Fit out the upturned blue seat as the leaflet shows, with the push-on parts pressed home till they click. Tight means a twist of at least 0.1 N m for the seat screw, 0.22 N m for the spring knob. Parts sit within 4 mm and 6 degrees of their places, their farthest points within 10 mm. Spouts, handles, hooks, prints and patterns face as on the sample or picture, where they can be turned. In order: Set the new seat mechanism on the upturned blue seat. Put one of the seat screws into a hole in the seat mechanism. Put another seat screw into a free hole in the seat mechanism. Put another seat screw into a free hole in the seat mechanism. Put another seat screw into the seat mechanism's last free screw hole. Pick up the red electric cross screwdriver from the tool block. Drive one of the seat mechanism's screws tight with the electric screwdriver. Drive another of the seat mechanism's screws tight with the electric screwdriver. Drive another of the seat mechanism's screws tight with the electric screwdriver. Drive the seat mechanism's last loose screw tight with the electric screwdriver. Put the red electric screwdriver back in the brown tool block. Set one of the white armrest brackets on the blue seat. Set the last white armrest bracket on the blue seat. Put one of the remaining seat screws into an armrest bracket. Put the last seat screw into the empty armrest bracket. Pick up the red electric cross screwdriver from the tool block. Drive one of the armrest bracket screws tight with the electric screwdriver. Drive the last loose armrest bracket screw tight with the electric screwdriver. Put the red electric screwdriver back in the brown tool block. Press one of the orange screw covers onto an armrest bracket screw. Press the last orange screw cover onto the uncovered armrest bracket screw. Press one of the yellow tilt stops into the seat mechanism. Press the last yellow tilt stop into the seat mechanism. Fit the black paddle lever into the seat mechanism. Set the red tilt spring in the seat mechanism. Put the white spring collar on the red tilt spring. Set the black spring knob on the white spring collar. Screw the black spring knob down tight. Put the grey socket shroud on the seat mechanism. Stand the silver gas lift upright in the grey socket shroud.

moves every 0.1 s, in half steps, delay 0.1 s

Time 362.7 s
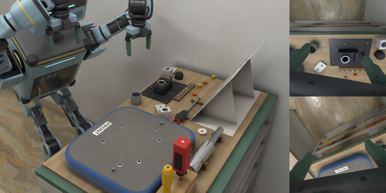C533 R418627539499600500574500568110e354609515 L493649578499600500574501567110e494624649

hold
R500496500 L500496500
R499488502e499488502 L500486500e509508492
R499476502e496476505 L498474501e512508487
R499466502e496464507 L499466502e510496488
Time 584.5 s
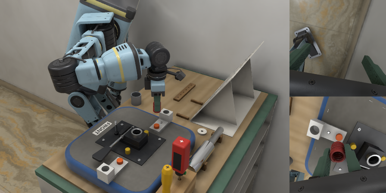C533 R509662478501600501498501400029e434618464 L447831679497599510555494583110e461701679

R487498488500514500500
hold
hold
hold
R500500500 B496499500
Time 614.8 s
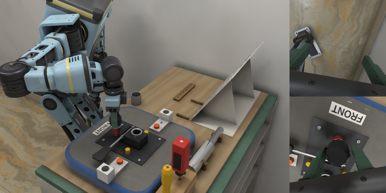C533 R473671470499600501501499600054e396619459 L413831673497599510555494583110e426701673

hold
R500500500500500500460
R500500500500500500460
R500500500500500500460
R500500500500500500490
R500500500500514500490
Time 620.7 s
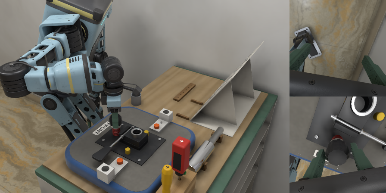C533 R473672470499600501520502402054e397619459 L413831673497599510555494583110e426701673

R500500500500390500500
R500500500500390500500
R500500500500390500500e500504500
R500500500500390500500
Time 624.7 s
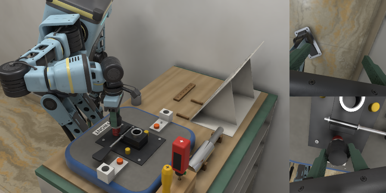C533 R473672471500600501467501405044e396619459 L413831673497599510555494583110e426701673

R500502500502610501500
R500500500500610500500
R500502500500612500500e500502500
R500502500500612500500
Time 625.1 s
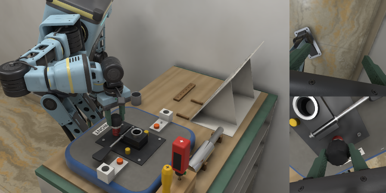C533 R473672471500600501409500459044e396619459 L413831673497599510555494583110e426701674

R500500500500610500500
R500502500500610500500e498502499
R500502500502610501500
R500502500500612500500
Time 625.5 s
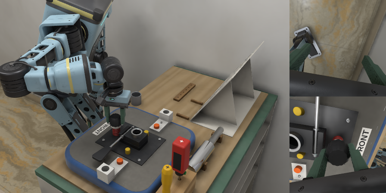C533 R473672471499600501408499539044e396619459 L413831673497599510555494583110e426701674

R500502500500612500500e500502500
R500502500500598500500
R500500500502556501500
hold
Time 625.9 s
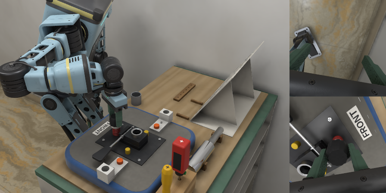C533 R473672471500600501451499587044e396619459 L413831673497599510555494583110e426701674

hold
R500500500500500500510
hold
R500500500500498500500
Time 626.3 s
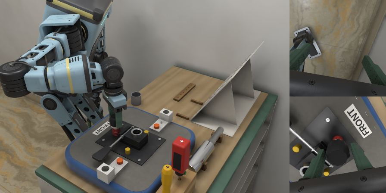C533 R473672471500600501452499588054e396619459 L413831673497599510555494583110e426701674

R500500500500466500500
R500500500500422500500e500502500
R500500500500396500500
R500500500500392500500
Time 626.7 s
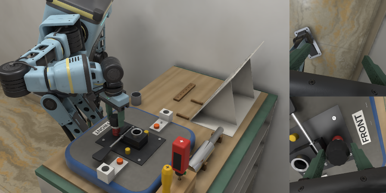C533 R473672471500600501423499564054e396619459 L413831673497599510555494583110e427701674

R500500500500390500500e498502499
R500500500500390500500
R500500500500390500500
R500502500500388500500e500504500
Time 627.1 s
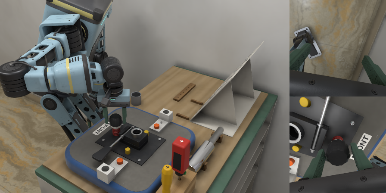C533 R472672471499600501402500478054e396619459 L413831673497599510555494583110e426701674

R500500500500388500500 Le499500496
R500500500500390500500
R500500500500390500500
R500500500500390500500e500504500
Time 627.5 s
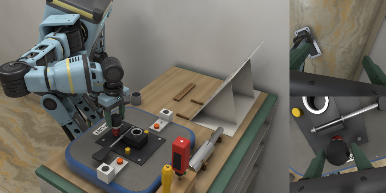C533 R472672471499600501450500413054e396619459 L413831673497599510555494583110e426701673

R500500500500390500500
R500500500501390498500
R500500500501388498500e500502500
R500500500500388500500 Le497500497
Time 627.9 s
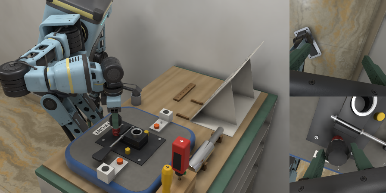C533 R472672471500600501530501405054e396620459 L413831674497599510555494583110e426701673

R501500498500390500500
R500500500500390500500
R500500500500390500500e500500500
R500500500500390500500
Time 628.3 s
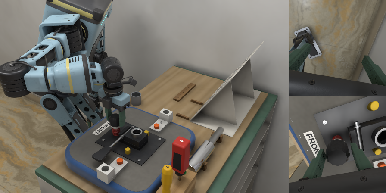C533 R473672471500600501590501457054e396620459 L413831673497599510555494583110e426701673

R500500500500388500500
R500500500500388500500e500502500
R500500500500390500500
R500500500500390500500
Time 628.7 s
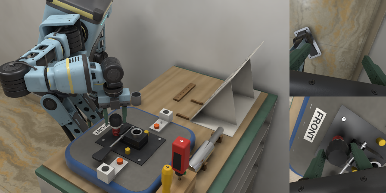C533 R473672470500600501593500537054e396620459 L413831674497599510555493583110e427701674

R500500500500390500500e498502499
R500500500500390500500
R500500500500390500500
R500500500500390500500e500502500
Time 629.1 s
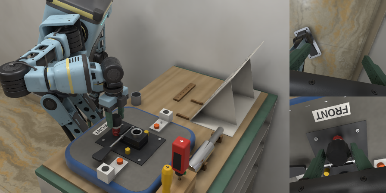C533 R473672470500600501545499589054e396620459 L413831673497599510555494583110e427701674

R500500500500422500500 Le497500495
R500500500500466500500
hold
hold
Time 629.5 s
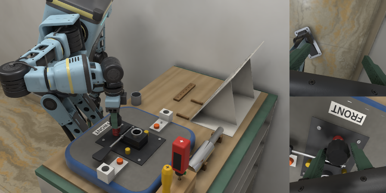C533 R473672470499600501501499600054e396620459 L413831673497599510555494583110e426701673

R500500500500502500460
R500500500500500500460
R500500500500500500460
R500500500500500500490
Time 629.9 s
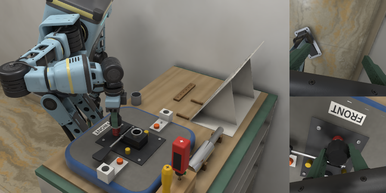C533 R473672471499600501502499600044e396620459 L413831673497599510555494583110e426701673

R500500500500502500490
R500500500500534500490
R500500500500576500500e500502500
R500500500502602501500
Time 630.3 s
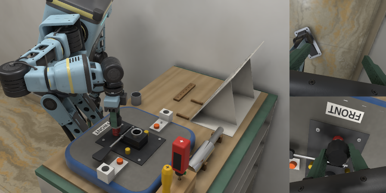C533 R473672471500600501519499598044e396619459 L413831673497599510555494583110e426701673

R500500500500610500500
R500500500500612500500e500502500
R500500500500610500500
R500500500500610500500
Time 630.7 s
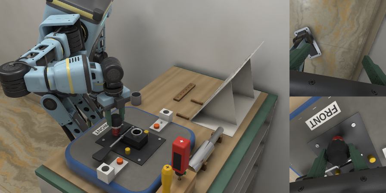C533 R473672471500600501584499554044e396619459 L413831673497599510555493583110e426701673

R500500500499612502500e502502499
R500500500499612502500
R500500500499610502500
R500500500500610500500e500502500
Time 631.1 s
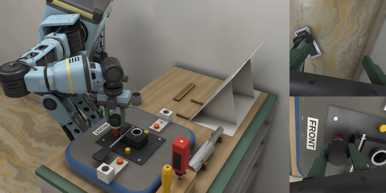C533 R473672471500600501597500474044e396620459 L413831673497599510555494583110e426701673

R500500500500610500500
R500500500500612500500
R500500500502612501500e500502500
R500500500500612500500 Le497500497
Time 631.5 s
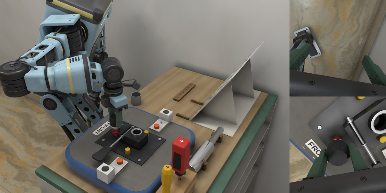C533 R473672471499600501547501412044e396619459 L413831673497599510555494583110e427701674

R500500500500610500500
R500500500500610500500e500500500
R500500500500610500500
R500500500500612500500
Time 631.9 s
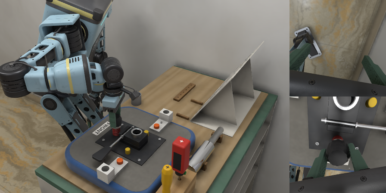C533 R473672471499600501458501409044e396619459 L413831673497599510555494583110e426701673

R500500500500612500500e500502500
R500500500500610500500
R500500500500610500500
R501500498499612502500e501502498
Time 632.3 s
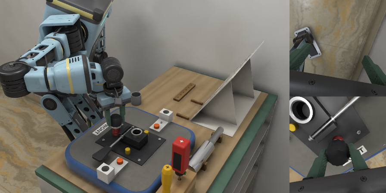C533 R473672471499600501405500469044e396619459 L413831673497599510555494583110e426701673

R500500500500612500500
R500500500499610502500
R500500500499610502500e502502499
R500500500500610500500
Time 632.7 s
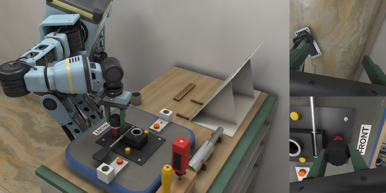C533 R473673471499600501413499549044e396619459 L413831673497599510555494583110e426701673

R500500500500610500500
R500500500502578501500
R500500500502534501500
hold
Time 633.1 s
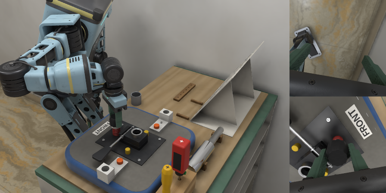C533 R473673471500600501452499588044e396619459 L413831673497599510555494583110e426701673

hold
R500500500500500500510
hold
hold
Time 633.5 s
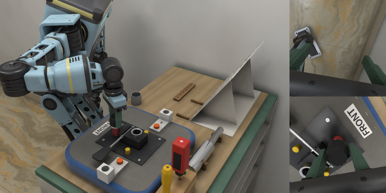C533 R473673471500600501452499588053e396619459 L413831673497599510555494583110e426701673

hold
R500500500500486500500e500508500
R500500500500446500500
R498500499500410500500
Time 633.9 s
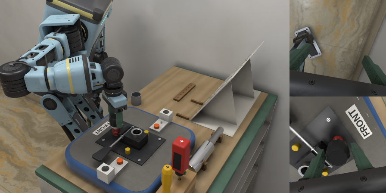C533 R473673471500600501438499578054e396620459 L413831673497599510555494583110e426701673

R500500500500394500500e500500500
R500500500500392500500
R500500500500390500500
R500500500500390500500e498502499
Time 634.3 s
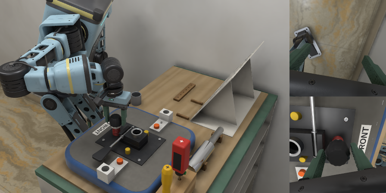C533 R473672471500600501402499520054e396619459 L413831673497599510555493583110e427701674

R500500500500392500500
R500500500500392500500
R500500500500390500500e500502500
R500500500500390500500 Le499500498
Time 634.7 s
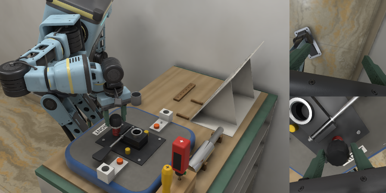C533 R472673471499600501424500435054e396619459 L413831673497599510555494583110e427701674

R500500500500392500500
R500500500500392500500e500502500
R500500500500390500500
R500500500501390498500
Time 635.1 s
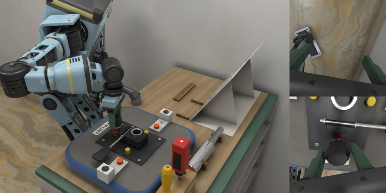C533 R472673471499600501485501401054e397619459 L413831673497599510555494583110e426701673

R500500500501392498500e496502501
R500500500500392500500
R500500500500390500500
R500500500500390500500e500502500
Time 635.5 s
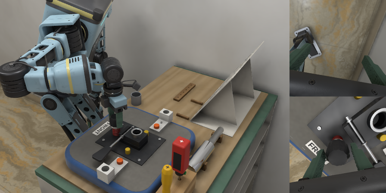C533 R473672471500600501561501421054e396620459 L413831673497599510555494583110e426701673

R500500500500392500500
R500500500500392500500
R500500500500390500500e498502499
R500500500500390500500
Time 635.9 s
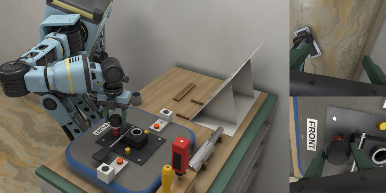C533 R473673471499600501600501490054e396619459 L413831673497599510555494583110e427701674

R500500500500392500500
R500500500500392500500e500502500
R500500500500390500500 Le497500497
R500500500500390500500
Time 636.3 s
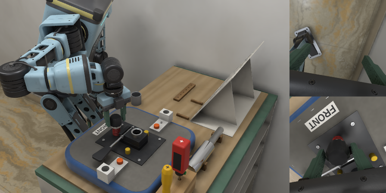C533 R473673471500600501576500565054e396619459 L413831673497599510555494583110e427701674

R500500500500392500500e500500500
R500500500500406500500
R500500500500444500500
hold
